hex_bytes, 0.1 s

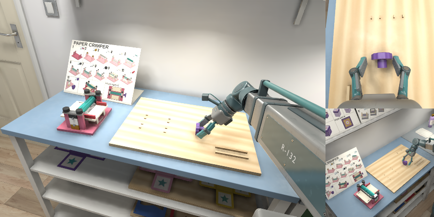R 182 485 643, -56 82 12, 22 0 98, 67. Base. Camera 529, 3 52 85, 100 -5 0

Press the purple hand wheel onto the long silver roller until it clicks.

80B8008007FE7877FF450800800800
